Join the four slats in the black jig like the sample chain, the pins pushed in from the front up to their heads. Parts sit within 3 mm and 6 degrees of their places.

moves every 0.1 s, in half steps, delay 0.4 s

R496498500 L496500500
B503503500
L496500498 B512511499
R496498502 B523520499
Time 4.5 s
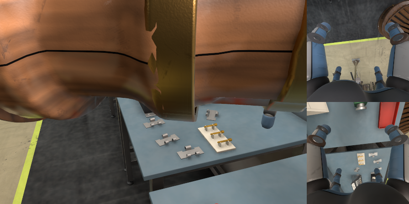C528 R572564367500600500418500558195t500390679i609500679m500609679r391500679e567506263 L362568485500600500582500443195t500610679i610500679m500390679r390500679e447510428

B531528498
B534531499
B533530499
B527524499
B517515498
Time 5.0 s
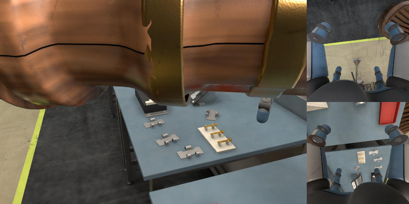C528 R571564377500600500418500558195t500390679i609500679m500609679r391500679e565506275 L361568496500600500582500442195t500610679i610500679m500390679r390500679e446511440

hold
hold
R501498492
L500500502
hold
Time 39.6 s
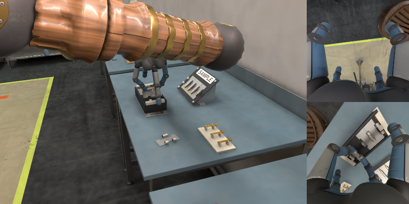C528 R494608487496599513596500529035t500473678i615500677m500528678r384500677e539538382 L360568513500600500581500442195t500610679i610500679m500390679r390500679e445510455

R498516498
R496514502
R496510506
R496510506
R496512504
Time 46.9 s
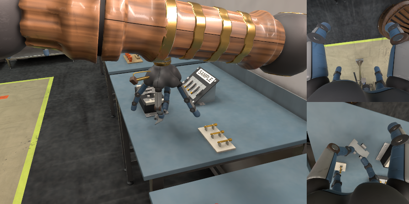C528 R506610441500600499518501598035t500472678i616500677m501527678r377500675e558529352 L360568513500600500581500442195t500610679i610500679m500390679r390500679e445511455

R479488572502420500500e462486567
R479488572502418500500e458490567
R479490572502418500500e456490565
R479492572502420500500e452490565
R479494574504420500500e450496561
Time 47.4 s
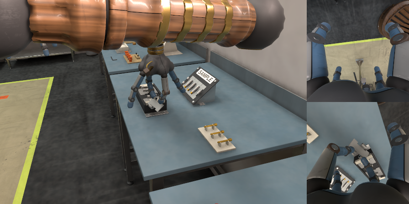C528 R501607462500600499444500583035t500472678i616500677m501527678r377500675e550522372 L360568513500600500581500442195t500610679i610500679m500390679r390500679e445510455

R479496570504420500500e448498560
R480500561502428498500e449500551
R483504551502440498500e451506547
R490510535502460500500e464510532
R495514516504478500500
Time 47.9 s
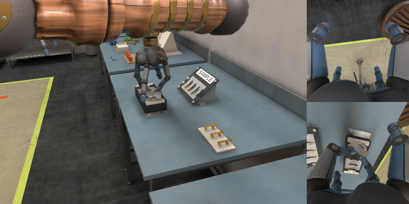C528 R494605485499600499401499512035t500472678i616500677m501527678r377500675e536519392 L360568513500600500581500442195t500610679i610500679m500390679r390500679e445510455

R500510502
hold
R502498496
hold
hold
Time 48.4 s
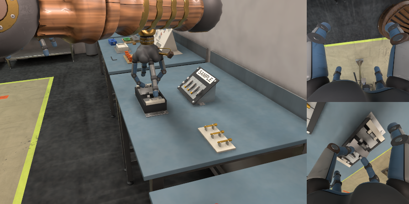C528 R491608496500600500404500470035t500472678i616500677m501527678r377500675e529520399 L360568513500600500581500442195t500610679i610500679m500390679r390500679e445510455

R503494490500498498500
R505492482
R503500486500498500500
R499510492
R500516494
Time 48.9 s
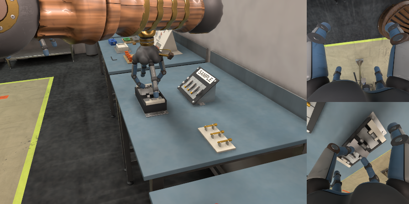C528 R492608495500600501404500471035t500472678i616500677m500527678r377500675e529520398 L360568513500600500581500442195t500610679i610500679m500390679r390500679e445510455

R500514494
R500512498
R498510504
R496510506
R494510506
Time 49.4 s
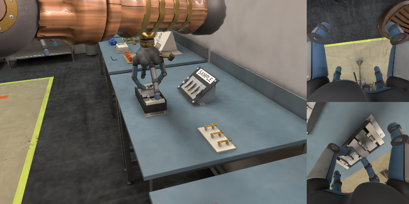C528 R492610493500600500405501469035t500472678i616500677m501527678r377500675e531521397 L360568513500600500581500442195t500610679i610500679m500390679r390500679e445510455

R496512506
R498512506
R498510504
R498508502502500500500
R498504500
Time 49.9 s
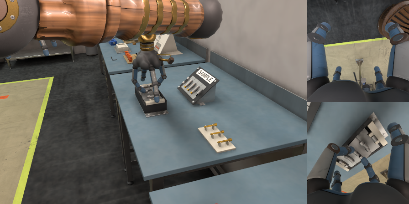C528 R491614495500600500405500469035t500472678i616500677m501527678r377500675e528524399 L360568513500600500581500442195t500610679i610500679m500390679r390500679e445510455

hold
hold
Rt500516492m500478488r495500497
Rt500506498m500492497r498500499
Rt500499500m500501500r499500500
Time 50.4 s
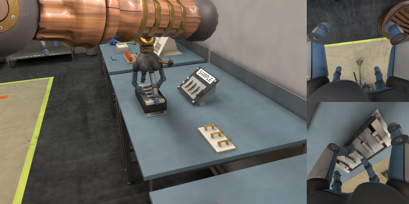C528 R491616496500600501405501470035t500472678i616500677m501527678r377500675e527525399 L360568513500600500581500442195t500610679i610500679m500390679r390500679e445510455

Rt500499500m500501500
Rt500498499m500501499
Rt500498499m500502499r502500501
Rt500498500i506500497m500503500r497500499
hold
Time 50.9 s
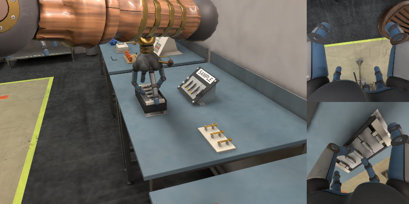C528 R491616496500600501405501470039t500470679i616500677m501529678r376500674e527525399 L360568513500600500581500442195t500610679i610500679m500390679r390500679e445510455

R500496496i513500493r490500494
R502484494500502500500
R507468489500506500500t500501501i524500484m499499501r481500485e506482500
R526460470500516502500t500507501m499494501e529476480
R547460447500526504500t500511500m499489500
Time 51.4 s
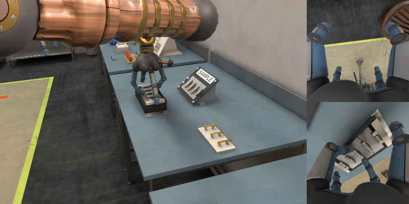C528 R491616496500600501405501469045t500468678i622500674m501532678r373500672e527525399 L360568513500600500581500442195t500610679i610500679m500390679r390500679e445510455

R562470430498536504500m500491500
R569482421496542504500t500506497i501500499m500491496r497500497e560496434
R571492419496542504500t500501500i502500498m500498500r496500496e557502428
R571496419496542504500t500502499m500496498r496500497e553506426
R571500419494544504500t500509496i499500500m500487494r498500499e549506423
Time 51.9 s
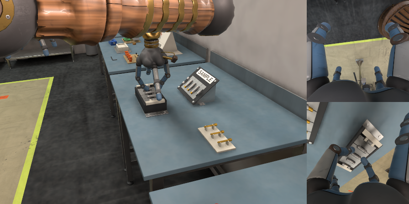C528 R498608489499600501401499484030t500476679i644500660m500525679r358500661e535521393 L360568513500600500581500442195t500610679i610500679m500390679r390500679e445510455

R571502421494544504500t500500501i503500497m500500501r496500496e543510423
R569504421494542504500t500501500i503500497m500499500r499500498e539510421
R569506421494542504500t500507497i502500498m500490495r502500501e535506422
R569508421494542502500t500499500i505500496m500501500r497500497e529508426
R569508421494542502500t500504498i502500498m500494497r497500498e525510426
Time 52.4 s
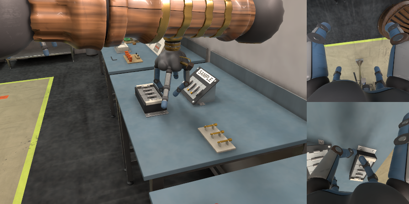C528 R517607467496600500403496525010t500484676i641500662m500514675r356500659e551520371 L360568513500600500581500442195t500610679i610500679m500390679r390500679e445510455

R567508421494542502500t500496503i506500495m500506504r493500494e521512426
R567508421494542502500t500502499i502500498m500497499r497500497e519506423
R567510421494542502500t500506497i498500502m500492496r504500503e515506425
R567512421494542502500t500496502i503500497m500506503r497500498e511508429
R565514424492542503500e508508433
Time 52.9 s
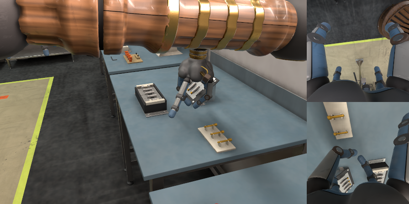C528 R538609443492600498424495565006t500486676i641500662m500512674r358500661e562522343 L360568513500600500581500442195t500610679i610500679m500390679r390500679e445510455

R563514426492540503500t500493504e504508440
R556516436494536502500e501512450
R547518447494530502500i501500499m500502501e500510462
R528518464496518500500e499512482
R513516481498508498500
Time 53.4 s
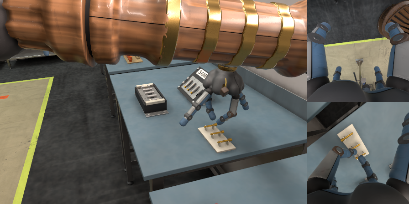C528 R554613424489599497452497588015t500482678i644500659m500516677r355500659e565523325 L360568513500600500581500442195t500610679i610500679m500390679r390500679e445511455

R503510492498504498500
hold
hold
hold
hold
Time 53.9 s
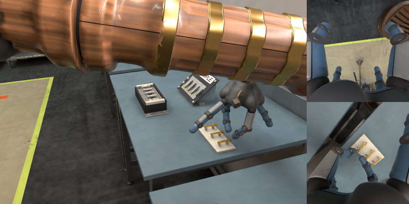C528 R564618413487599496471500596019t500481679i646500658m500519678r354500658e565526314 L360568513500600500581500442195t500610679i610500679m500390679r390500679e445511455

hold
R496498502
hold
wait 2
R496506500
R496516500
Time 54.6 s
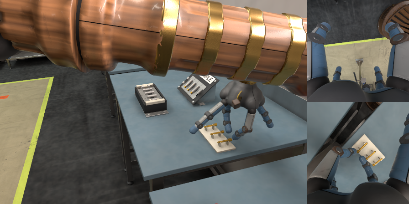C528 R564618413487599496471500596019t500481679i646500657m500519678r354500658e565526314 L360568513500600500581500442195t500610679i610500679m500390679r390500679e445511455

R498520500
R498518500t500503500m500498500
R498516500t500505500m500496500
R498512498t500505500
R498506498t500505500m500495500
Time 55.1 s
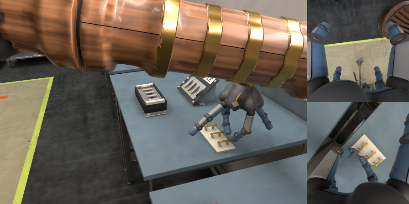C528 R563621414487599496471500596019t500481679i646500657m500519678r354500658e564528315 L360568513500600500581500442195t500610679i610500679m500390679r390500679e445511455

Rt500505500m500495500
Rt500505500m500495500
Rt500503498i499500501m500495497r500500501
Rt500508494i494500505m500487491r506500505
R496498500t500514490i492500506m500479486r507500506
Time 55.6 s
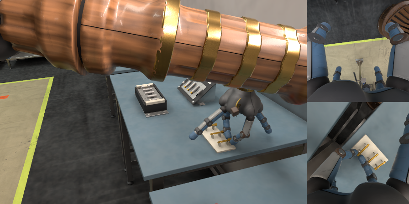C528 R564624414487599496471500596008t500487679i646500657m500515679r354500658e564530315 L360568513500600500581500442195t500610679i610500679m500390679r390500679e445511455

Rt500515490i492500506m500479486r510500508
Ri492500506m500480487r506500505
R496496498i492500506r504500503
R496484498i492500505r502500502
R494470502502496500500t500514492i492500505
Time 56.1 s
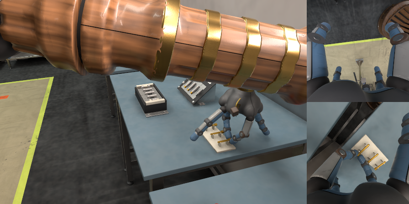C528 R563624414487599496471500596004t500489678i639500663m500512678r363500665e564530315 L360568513500600500581500442195t500610679i610500679m500390679r390500679e445511455

R479464513504482500500i492500505r502500501e503482516
R460462527506462500500i492500505e504476532
R439466544508442497500i491500504e503478546
R423474555510428495500i492500504r498500498e500486558
R420478557510422495500e496490566
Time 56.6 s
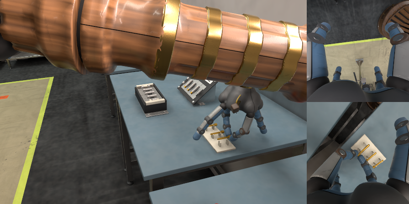C528 R562620415487599496465499594004t500489678i627500671m500512678r371500671e565528315 L360568513500600500581500442195t500610679i610500679m500390679r390500679e445510455

R420480557508422495500e493492573
R417484556508422495500e491490575
R417486556508422495500e487490579
R418488558506420494500e483488583
R418486558506420494500e480486586
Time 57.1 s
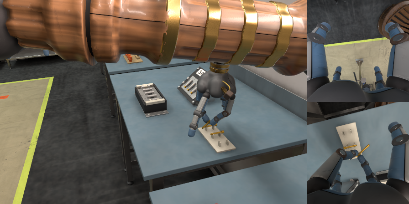C528 R545613428492600498419495558004t500489678i617500676m500512678r377500675e565523326 L360568513500600500581500442195t500610679i610500679m500390679r390500679e445511455

R418488558506422494500e475492584
R418490558504422494500e471492584
R419490555502420494500e466490588
R419490555502420494500e462488587
R420492557502422494500e456486589
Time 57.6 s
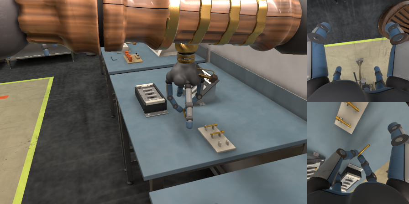C528 R522610446499600500402499478004t500489678i616500677m500512678r377500675e560519351 L360568513500600500581500442195t500610679i610500679m500390679r390500679e445510455

R420494557501422492500
R419496555499422492500
R419498555497422492500e441490584
R419504555497422492500
R421508555497422490500
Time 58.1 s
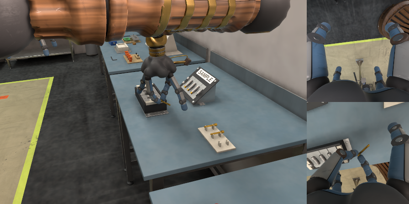C528 R502608460505600501438504421004t500489678i616500677m500512678r377500675e552515370 L360568513500600500581500442195t500610679i610500679m500390679r390500679e445510455

R431516547495432492500
R444524538496446494500e443510554
R469528522500468496500
R488526507502488498500
R500516498
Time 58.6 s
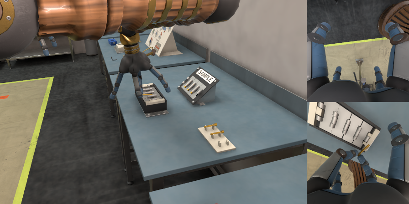C528 R480610478512599503514501401004t500489678i616500677m500512678r377500675e533514396 L360568513500600500581500442195t500610679i610500679m500390679r390500679e445511455

R502504496502500502500
hold
hold
hold
hold
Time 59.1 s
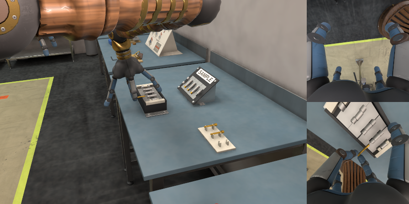C528 R475616481513599504529500404004t500489678i616500677m500512678r377500675e528516400 L360568513500600500581500442195t500610679i610500679m500390679r390500679e445511455

R500498496
R502498494
hold
hold
hold
R506502500
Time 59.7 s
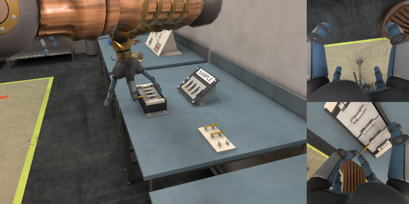C528 R475616481513599504529500404004t500489678i616500677m500512678r377500675e529516400 L360568513500600500581500442195t500610679i610500679m500390679r390500679e445511455

R510504503
R512502503
R510500501
R510498499
R510496499
R512494499
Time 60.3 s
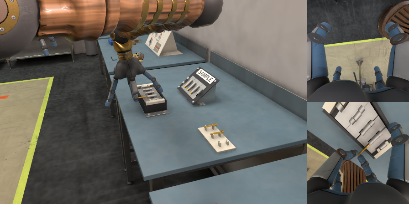C528 R477617482513599504529500404004t500489678i616500677m500512678r377500675e529517399 L360568513500600500581500442195t500610679i610500679m500390679r390500679e445511455

R510494501
R510494501
R508496499
Rt500514491i499500500m501481488
R502498498
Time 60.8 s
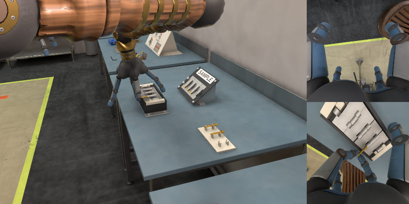C528 R480616482513599504529500404004t500489678i616500677m500512678r377500675e530516398 L360568513500600500581500442195t500610679i610500679m500390679r390500679e445511455

hold
hold
Rt500511494m501485491r495500497
Rt500504498m500495497r498500499
Rt500499500m500501500r499500500
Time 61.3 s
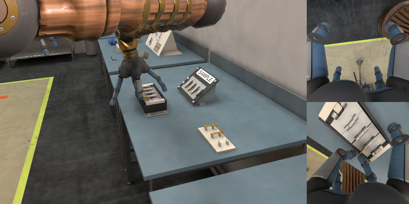C528 R481616483513599504529500404004t500489678i615500677m500513678r377500675e530516398 L360568513500600500581500442195t500610679i610500679m500390679r390500679e445511455

Rt500499500m500501500r501500500
Rt500498499m500501499
Rt500498499m500502499
Rt500496500i506500498m500504500r495500497
Ri509500496r493500496
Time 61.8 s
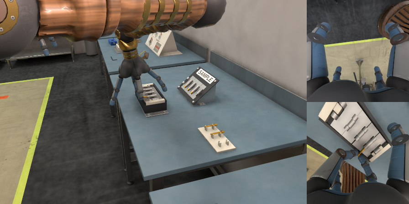C528 R481616483513599504529500404008t500487679i615500677m500515679r377500675e530516398 L360568513500600500581500442195t500610679i610500679m500390679r390500679e445511455

R498498496t500497501i518500490m500502501r486500491
R489496493i517500490r485500490
R479494491t500499500i516500489
R478496495t500499500i512500491r493500495
R482498501i509500493r495500496e485500513
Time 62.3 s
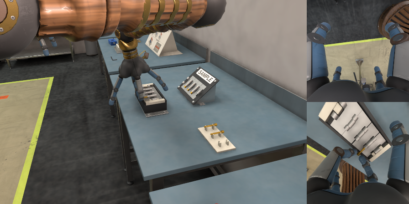C528 R481616483513599504529500404016t500483679i625500673m500518678r370500670e530516398 L360568513500600500581500442195t500610679i610500679m500390679r390500679e445511455

R487498509r494500495e483498515
R491498515i502500498
R499500514
R509496513i503500498r499500499
R519498509
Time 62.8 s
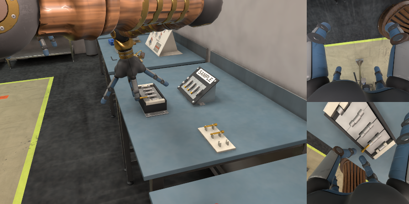C528 R476615483513599504529500404017t500481679i645500659m500518679r357500660e528515400 L360568513500600500581500442195t500610679i610500679m500390679r390500679e445511455

R524498506i502500498
R528498506r498500498
R528498506
R520498503
R510498499r497500497
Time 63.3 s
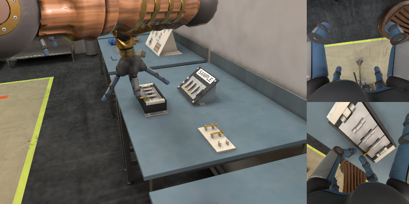C528 R479615487513599504529500404017t500481679i646500658m500518679r356500659e527516401 L360568513500600500581500442195t500610679i610500679m500390679r390500679e445511455

R504498498
Rm500501500
R494496496
R488496495
R490496495
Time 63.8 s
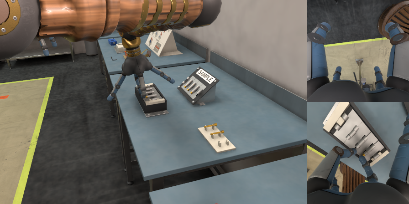C528 R484615488512599504529500404017t500481679i646500657m500518679r356500660e528516400 L360568513500600500581500442195t500610679i610500679m500390679r390500679e445511455

hold
hold
hold
R505484492500506500500
R515470485502516502500e515484487
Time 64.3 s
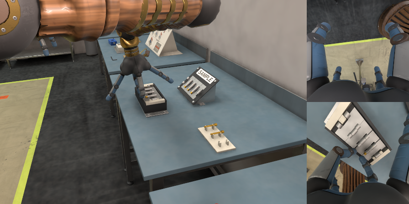C528 R482615488513599504529500404018t500481679i646500657m500519679r356500660e528516400 L360568513500600500581500442195t500610679i610500679m500390679r390500679e445511455

R536470472504538506500e536486468
R557478454505562508500e551498451
R569488445505576510500e556506442
R572492443505580510500
R572496441503580510500
R570498443503580510500e548516433
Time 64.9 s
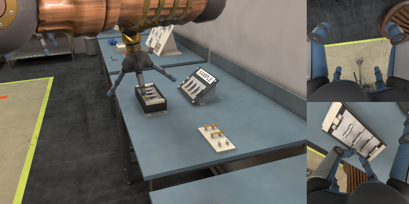C528 R486610485512599504514502401018t500481679i646500658m500519679r356500660e532513397 L360568513500600500581500442195t500610679i610500679m500390679r390500679e445510455

R570500443501582508500e542512435
R570502443499582508500e538512435
R570504443499580508500e536516434
R572502443496580506500e532514434
R570502443496582506500e528516434
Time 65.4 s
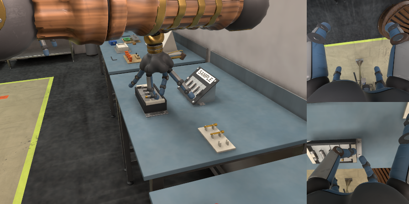C528 R507609468504600502436505423018t500481679i646500658m500519679r356500660e550516373 L360568513500600500581500442195t500610679i610500679m500390679r390500679e445510455

R570504443496582506500e524516436
R570506443494580506500e520518439
R570506443492580507500e516516443
R568506443492582505500e514514443
R568506443492580505500e512512445
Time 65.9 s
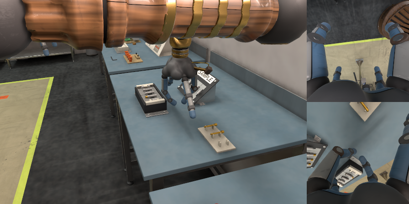C528 R524610454499600500401499484018t500481679i646500658m500519679r356500660e558518357 L360568513500600500581500442195t500610679i610500679m500390679r390500679e445510455

R570508443490580505500e509514451
R568512443488578505500e507510453
R561514450490572503500
R551516459490560503500
R534518472494540502500
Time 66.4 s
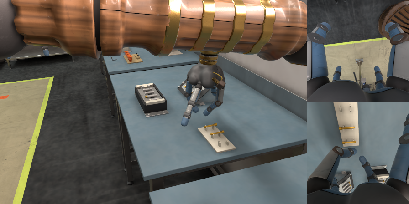C528 R544612439492600498419495558018t500481679i646500658m500519679r356500660e563522338 L360568513500600500581500442195t500610679i610500679m500390679r390500679e445511455

R517518483496522500500
R504510494
R498502498500502498500
hold
hold
